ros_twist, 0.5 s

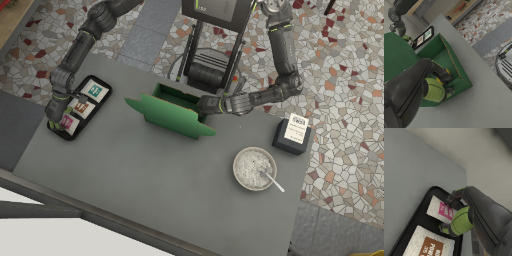R 694 -424 24, 1 0 -100, 97 -26 1, 43, tips 15 19 124, 24 77 125, 7 78 125, -10 41 60, -21 41 55. L 461 110 78, 0 -1 -100, 1 100 -1, 4, tips 15 -36 124, 23 -55 126, 6 -56 125, -10 -42 56, -22 -41 51. Base. Camera 893 154 1134, -30 -7 -95, -34 94 4

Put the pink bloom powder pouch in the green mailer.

right_twist: {linear: {x: 0.001, y: 0.000, z: 0.008}, angular: {x: 0.00, y: 0.00, z: 0.00}}
right_gripper: {position: 0.022}
right_thumb: {thumb_x: 0.000, thumb_y: 0.011, thumb_z: -0.003}
right_index: {index_x: -0.002, index_y: -0.008, index_z: 0.000}
right_middle: {middle_x: -0.001, middle_y: -0.007, middle_z: -0.001}
right_ring: {ring_x: 0.000, ring_y: 0.000, ring_z: 0.000}
right_little: {little_x: 0.000, little_y: 0.000, little_z: 0.000}
left_twist: {linear: {x: 0.000, y: 0.000, z: 0.000}, angular: {x: 0.00, y: 0.00, z: 0.00}}
left_gripper: {position: 0.000}
left_thumb: {thumb_x: 0.000, thumb_y: 0.000, thumb_z: 0.000}
left_index: {index_x: 0.000, index_y: 0.000, index_z: 0.000}
left_middle: {middle_x: 0.000, middle_y: 0.000, middle_z: 0.000}
left_ring: {ring_x: 0.000, ring_y: 0.000, ring_z: 0.000}
left_little: {little_x: 0.000, little_y: 0.000, little_z: 0.000}
cmd_vel: {linear: {x: 0.000, y: 0.000}, angular: {z: 0.000}}
